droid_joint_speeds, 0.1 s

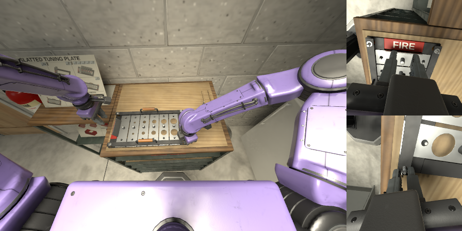R joints 118 23 50 128 -68 -62 0, 331 -67 48, 0 0 -100, 93 37 0, 14. L joints 159 13 -14 122 -1 -41 90, 409 354 130, -1 0 -100, 100 -4 -1, 28. Torso joints 787. Base. Head 0 58. Camera 119 0 629, 53 0 -85, 0 -100 0

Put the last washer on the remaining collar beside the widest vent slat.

[0.01, 0.04, -0.02, -0.01, 0.00, 0.00, -0.05, 0.85, 0.00, -0.01, 0.00, 0.00, 0.00, 0.00, 0.00, 0.70, 0.000, 0.000, 0.000, 0.00, 0.00, 0.00]
